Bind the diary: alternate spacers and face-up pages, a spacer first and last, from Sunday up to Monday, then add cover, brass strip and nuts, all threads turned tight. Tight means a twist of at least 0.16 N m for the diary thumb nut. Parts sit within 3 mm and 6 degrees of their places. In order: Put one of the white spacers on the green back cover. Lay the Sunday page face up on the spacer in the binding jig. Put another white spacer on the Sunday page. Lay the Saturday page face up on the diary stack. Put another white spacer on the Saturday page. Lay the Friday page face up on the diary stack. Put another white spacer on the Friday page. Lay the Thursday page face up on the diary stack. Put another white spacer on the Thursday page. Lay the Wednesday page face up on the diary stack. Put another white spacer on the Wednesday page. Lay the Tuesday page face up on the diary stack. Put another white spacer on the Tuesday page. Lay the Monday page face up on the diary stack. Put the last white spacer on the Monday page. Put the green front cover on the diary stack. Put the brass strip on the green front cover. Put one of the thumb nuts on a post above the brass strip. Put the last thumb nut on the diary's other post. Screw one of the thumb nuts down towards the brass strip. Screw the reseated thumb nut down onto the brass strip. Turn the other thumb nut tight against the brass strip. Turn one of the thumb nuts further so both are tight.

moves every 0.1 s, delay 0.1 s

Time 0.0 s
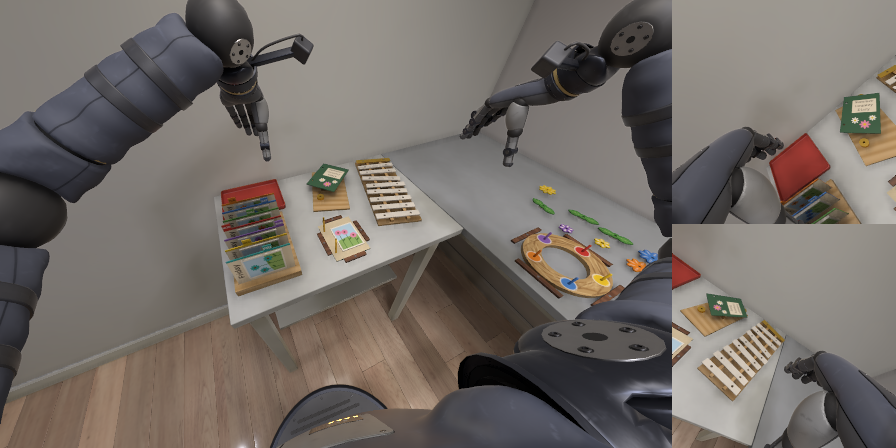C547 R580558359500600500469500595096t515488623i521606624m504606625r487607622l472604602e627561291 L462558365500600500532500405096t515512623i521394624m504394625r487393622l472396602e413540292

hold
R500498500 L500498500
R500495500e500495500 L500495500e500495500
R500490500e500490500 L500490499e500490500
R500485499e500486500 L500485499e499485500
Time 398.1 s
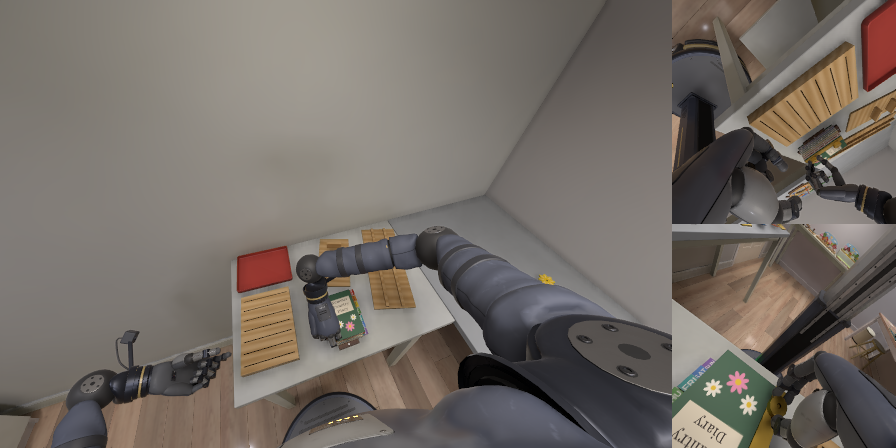C547 R498674304501600500529500404016t511531624i525562626m507562625r490540560l479539555e558597322 L431654285593483531484401494019t515477624i515429625m507457574r490460566l479461559e415625195

R500500499500535500500t510519494m499492497r500501498l500501498
R501500499500536500500t512520493i497490496m499491496l500501498
R502499499501536500500t514520493m500494497r499501499
R502499498501536500500t517519494i497489496r499501499l500501499e533499490
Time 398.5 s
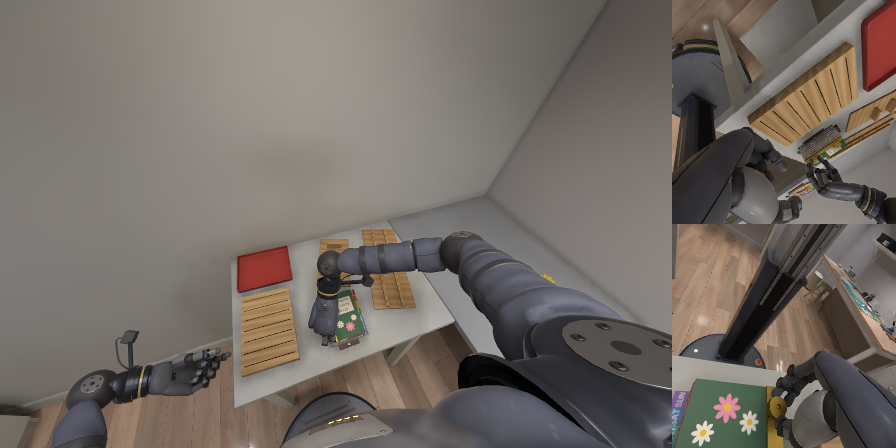C547 R498674304501600500477500403013t506532623i525561626m506559624r491541558l479540552e572598319 L431654285593483531484402494019t515477624i515429625m507457574r490460566l479461559e416625195

R502500498500535500500i498487496m500498500
R503501497500535500500t508517495m500496499r500501499
R504501497500536500500
R504501496500536500500t507514495i497486496m500497499r500502499
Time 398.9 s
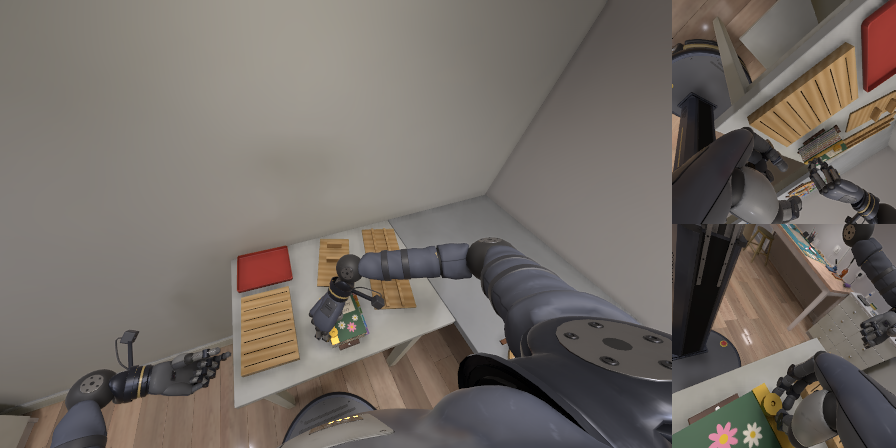C547 R498674305501600500431501427004t510539622i524561626m506554622r490542556l478541551e585598314 L431654285593483531484402494019t515477624i515429625m507457574r490460566l479461559e416625195

R503501496500535500500t509513496m500497499
R503501496500534500500t510512496
R503502496501532500500i498488496m499496499
R503502496501525500500t510512497i498488496m499495499
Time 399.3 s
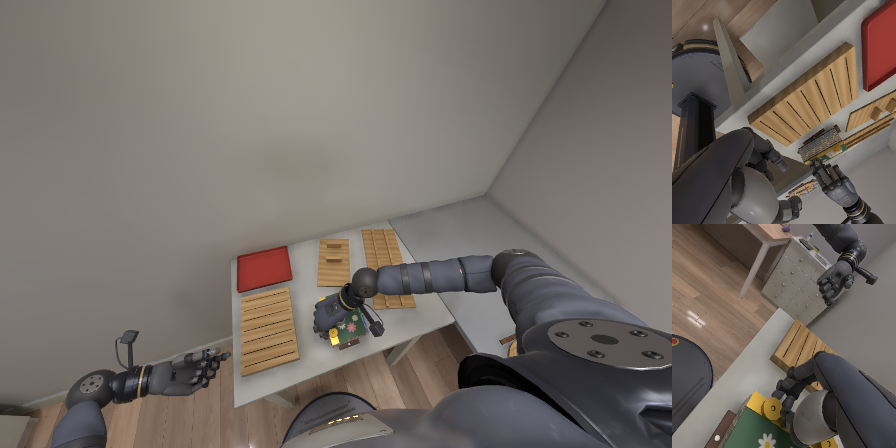C547 R497673305500600500404500472000t506543620i524557625m506553622r490543556l478541551e594599307 L431654285593483531484402494019t515477624i515429625m507457574r490460566l479461559e416625195

R504502496500517500500t508511497
R504503497500509499500t508502499i499498498m500500499r500499502l500499501
R503503497t507487503i501510501m501509501r500498505l501499503
Rt506477504i501516501m501516501r500496507l501498507
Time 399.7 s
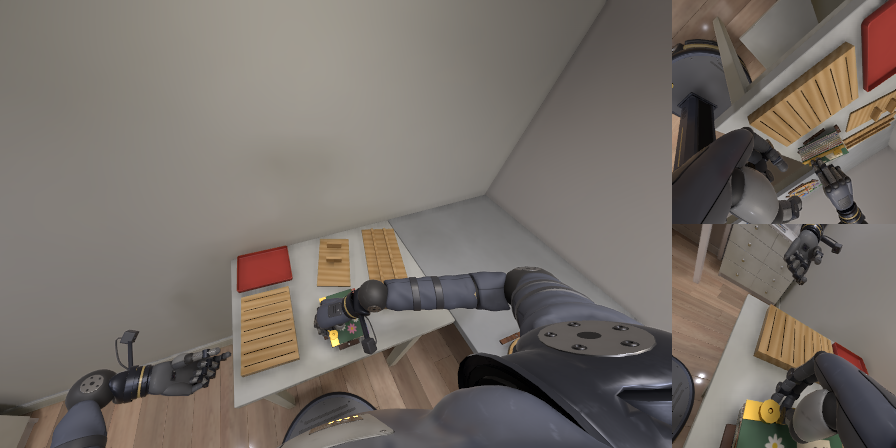C547 R497673305499600500400499499000t509545620i523554624m506555624r490543556l478541551e598603301 L431654285593483531484402494019t515477624i515429625m507457574r490460566l479461559e416625195

Rt506474505i501516501m500516502r500498507l500499504
Rt506472505m500511501
Rt507471504m500503500r500500502l500500502
Rt508481501r500500502
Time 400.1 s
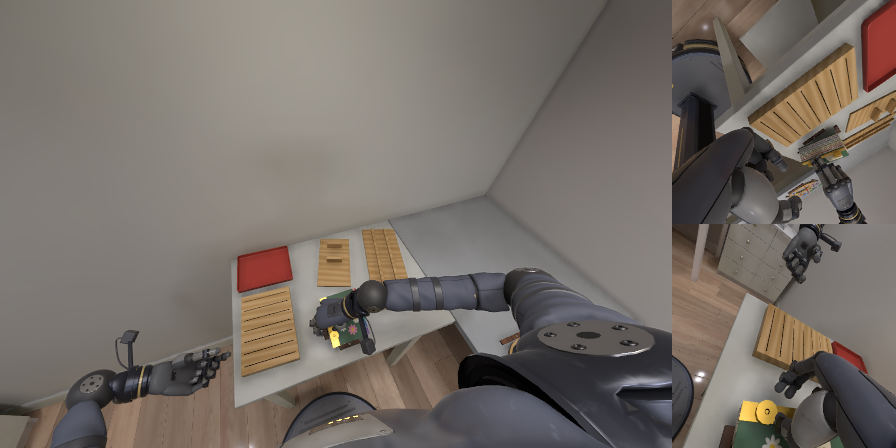C547 R498673305500600500400500499029t511527623i524571625m506572625r490540564l478539557e598603301 L431654285593483531484402494019t515477624i515429625m507457574r490460566l479461559e416625195

Rt501499500m500499500
Rt498508500l501500501
Rt497509500
R500500500t498506500
